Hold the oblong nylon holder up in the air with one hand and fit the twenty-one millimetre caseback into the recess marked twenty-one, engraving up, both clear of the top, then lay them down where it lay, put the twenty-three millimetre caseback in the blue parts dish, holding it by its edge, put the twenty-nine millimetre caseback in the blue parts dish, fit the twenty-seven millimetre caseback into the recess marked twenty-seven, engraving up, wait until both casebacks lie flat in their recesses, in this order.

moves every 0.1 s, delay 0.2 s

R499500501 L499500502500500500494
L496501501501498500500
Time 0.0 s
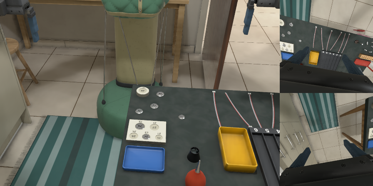C537 R409589431500600500600500491110e330553531 L588584431500600500600500491110e652545535

R499501501 L491504499502496500500
L484509496504492500500
L477515493506487500500
R499501501 L472518491508484500500
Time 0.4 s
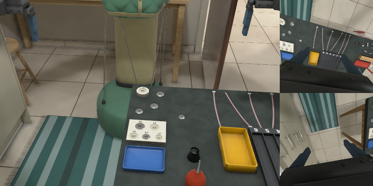C537 R409589431500600500600500491110e330553531 L584586431500600503600500497104e650545532

L469518491508484500500
R499500501 L469518491508484501500e483504481
L469518491508483502500
L469518491508483503500
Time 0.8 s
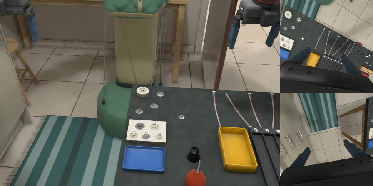C537 R409589431500600501600500491110e330553530 L572594426497599515598500521104e641546522

R499500502 L468518492508483503500
L467518491507483503500
L467518490507483504500
L468518490507483505500e486513486
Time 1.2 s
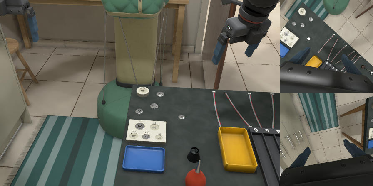C537 R409589431500600500600500491110e330553531 L560601422488596524590500544104e633549513

L468518490507483505500
L468517490506483505500
R499501501 L468518490506483505500
L467518489506483506500
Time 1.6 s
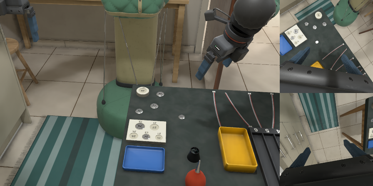C537 R409589431500600500600500491110e330553531 L547609417475592530576500565104e625553507

L466518489505483507500e491518492
L467518489505483507500e493516495
L467518489504483507500
L468518488504483508500
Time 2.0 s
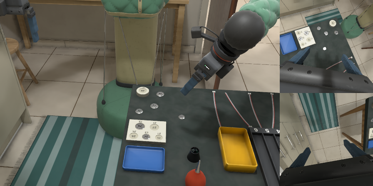C537 R409589431500600500600500491110e330553531 L532617411458586529556499583104e619559502

L467517488503483508500
L467519487503482508500
L468519487502483508500
L468520487502483508500e497521499
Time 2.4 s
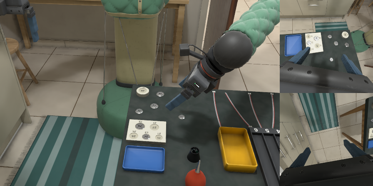C537 R409589431500600500600500491110e330553531 L520624406445580522536500593104e616567500

L469519487501484508500e498519500
L474516489501486507500
L482514493500490505500
L489504495499494503500
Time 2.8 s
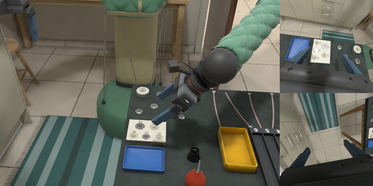C537 R409589431500600501600500491110e330553531 L507632400432572509513499599104e613573498

L494503499500497502500
hold
hold
hold
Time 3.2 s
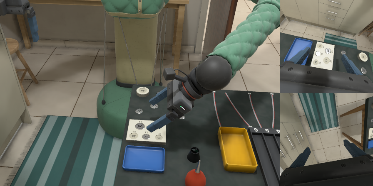C537 R409589431500600500600500491110e330553531 L505633399429571507509500600104e612575498

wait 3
L499500502
hold
hold
L499501501499500500491
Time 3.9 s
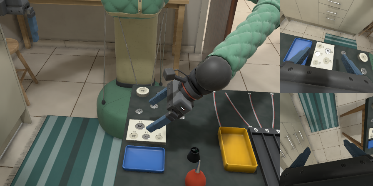C537 R409589431500600500600500491110e330553530 L505633400430571507509500600104e613575498

L497508501
L496517500500499500500
L495526499
L496529499e496516499
L496525500
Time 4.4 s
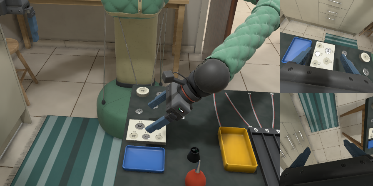C537 R409589431500600500600500491110e330553530 L504638399429571506508500600095e611579498

L497516501
L498509501
L499505501
hold
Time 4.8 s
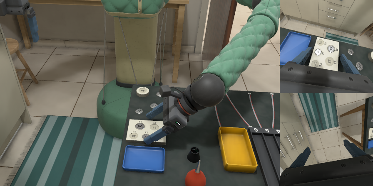C537 R409589431500600501600500491110e330553530 L503647399429570506508500600095e610582497

hold
L499500502500500499465
hold
hold
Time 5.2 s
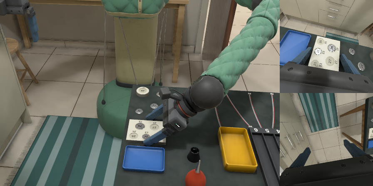C537 R409589431500600500600500491110e330553531 L503648399430571506508500600087e610582497

hold
hold
L500500500500500500500
hold
L499500501
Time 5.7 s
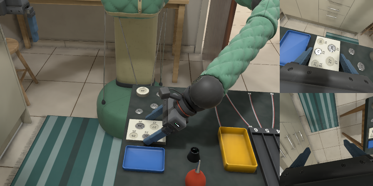C537 R409589431500600500600500491110e330553530 L503648399430571506508500600087e610582497

hold
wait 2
L499494501500500497500
L500488502499500493500
L505481506498500488500
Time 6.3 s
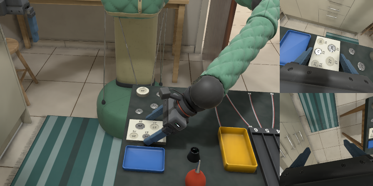C537 R409589431500600500600500491110e330553530 L503647399431572506508500600087e609581497

L514478512498500483500
Re510498490 L525480519498500480500e516461507
L533485524499500480500e519462511
L537489526499500480500
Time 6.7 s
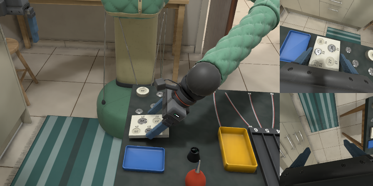C537 R409589431500600500600500491110e330553531 L509640403448585504508501600087e612567498

L538490526499501480500
L536490526499501480500
L537491525499500480500
L536494526499500479500e514475513
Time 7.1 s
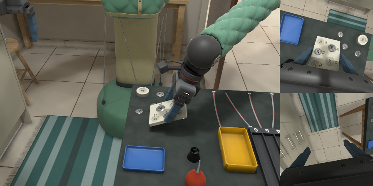C537 R409589431500600500600500491110e330554530 L522636412470595502509501600087e619553503

R499501501 L534495526499500479500e512474513
L532496526498500479500
L531497526499500480500
L532497527499500480500
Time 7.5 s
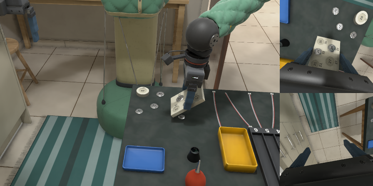C537 R409589431500600501600500491110e330554530 L537634423498600500508501600087e623541507

L530496526499500480500
L525498523499500479500e506498505
L517500517499500479500e500503499
L506504510499500479500
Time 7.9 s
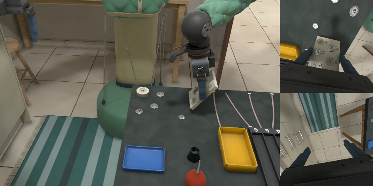C537 R409589431500600500600500491110e330554530 L551632433526596497508501600087e624536510

L496506505498500480500
L490506502498500480500
L489504502499500480500
L489502502499500480500e463497481
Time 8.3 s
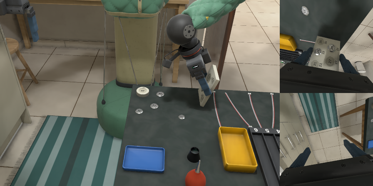C537 R409589431500600501600500491110e330554530 L553634437553585495508501600087e613535503

L489501503498501481500e464497483
L491500502498501485500
L493500502499500490500
R500500501 L496500501499499494500
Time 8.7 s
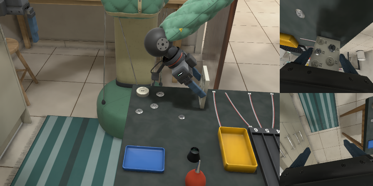C537 R409589431500600501600500491110e330553530 L549635437574567493509500600087e597533495

L499501501500500497500
L500501500
hold
hold
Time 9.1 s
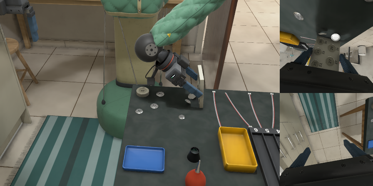C537 R409589431500600500600500491110e330553530 L548635437579562493509500600087e594533494

hold
L498499502
R498500502
hold
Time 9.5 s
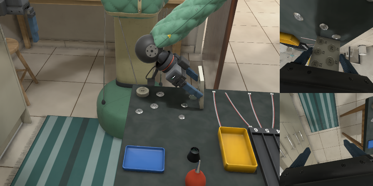C537 R409589431500600501600500491110e330553530 L548635437578562493509500600087e594533494

hold
L501497500500500503500
L503495500500500506500
L506492499501500511500
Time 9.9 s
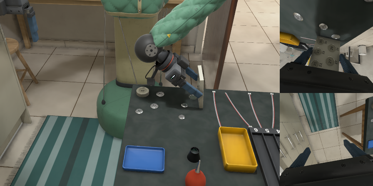C537 R409589431500600500600500491110e330553530 L547635437578562493509500600087e595533494

L505492496501500516500
L497493491502500519500e536503517
L488496488502500519500e527507512
R498501501 L480498484502500519500e519510507
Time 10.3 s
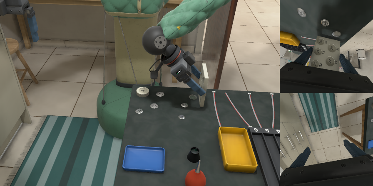C537 R409589431500600500600500491110e330553530 L550632436566575494509500600087e606533499

R498501501 L477500483502500519500e517515505
L475499482501500519500e516516505
L476499483501500519500e515518504
L476499482501500519500e514517504
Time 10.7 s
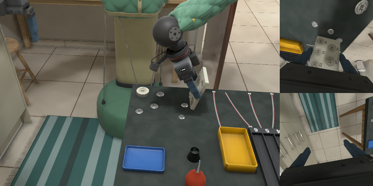C537 R409589431500600501600500491110e330554530 L542631429543590497509499600087e610537500

L476499482502500520500e513519503
L475501482502500520500e511521502
L475502481501500520500e510523501
L474505482501500519500e508525500
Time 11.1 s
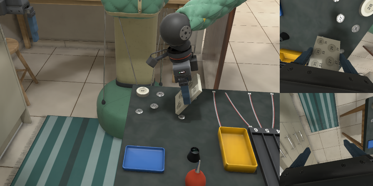C537 R409589431500600500600500491110e330553530 L531631420513599499509500600087e612543500

L474507483501500519500e506526499
L473509483502500520500
L474509483502500520500
L474509483501499519500
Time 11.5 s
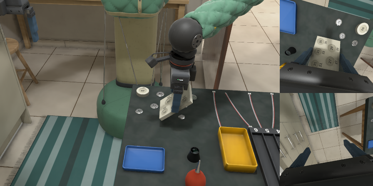C537 R409589431500600500600500491110e330553530 L520634412485599502509500600087e612553499

L473509483501499519500
L472509483501500520500
L473509483502500520500
L478512486502500519500e497537499
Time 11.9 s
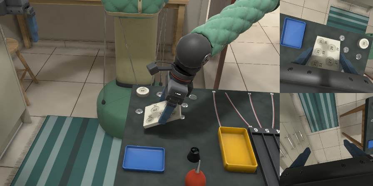C537 R409589431500600500600500491110e330553530 L511637405462592503508500600087e611566497

Re509496492 L483515489501500519500e500539502
L491517494501500517500e505539506
L497517498501500515500e508536509
L499515501500499510500
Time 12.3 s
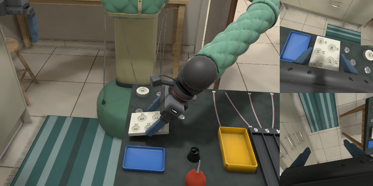C537 R409589431500600501600500491110e330553531 L503642399439579505509500600087e609579496

L499510502
L498505501500500501500
L498504502501501500510
L498502502500500500508
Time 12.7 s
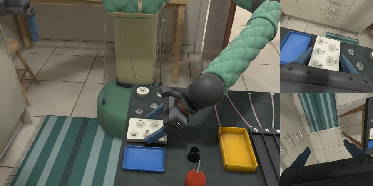C537 R409589431500600501600500491110e329553531 L503647399430571505508501600087e610586498

hold
L500501501500500500500
hold
hold
